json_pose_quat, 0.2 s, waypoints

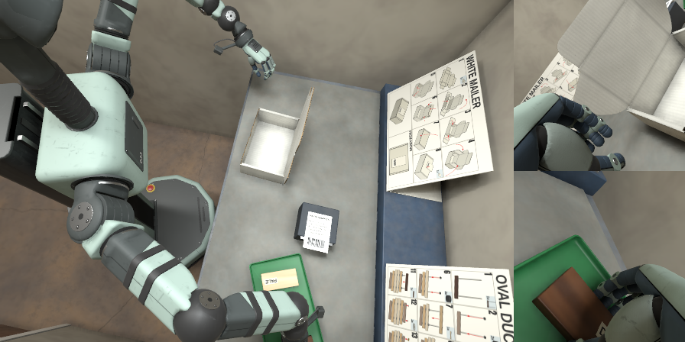R 481 -585 828, 1 0 -100, 11 -99 0, 46, tips 13 8 105, 18 66 105, 3 66 105, -10 66 102. L 513 263 986, 23 -21 -95, -68 67 -31, 19, tips 13 -24 105, 18 -55 105, 4 -55 105, -10 -56 102. Base. Camera 347 -388 1744, 11 37 -92, 99 -16 5
{"right": {"position": [0.481, -0.585, 0.828], "rotation": [0.002, 0.998, 0.056, 0.004], "gripper": 0.046, "thumb": [0.013, 0.008, 0.105], "index": [0.018, 0.066, 0.105], "middle": [0.003, 0.066, 0.105], "ring": [-0.010, 0.066, 0.102]}, "left": {"position": [0.513, 0.263, 0.986], "rotation": [0.066, -0.382, 0.910, -0.145], "gripper": 0.019, "thumb": [0.013, -0.024, 0.105], "index": [0.018, -0.055, 0.105], "middle": [0.004, -0.055, 0.105], "ring": [-0.010, -0.056, 0.102]}, "base": [0.000, 0.000, 0.000]}

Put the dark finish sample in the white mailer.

{"right": {"position": [0.481, -0.586, 0.833], "rotation": [0.002, 0.998, 0.055, 0.003], "gripper": 0.031, "thumb": [0.014, 0.029, 0.102], "index": [0.017, 0.054, 0.103], "middle": [0.003, 0.059, 0.104], "ring": [-0.010, 0.064, 0.102]}, "left": {"position": [0.513, 0.262, 0.986], "thumb": [0.013, -0.023, 0.105], "middle": [0.003, -0.055, 0.104]}}
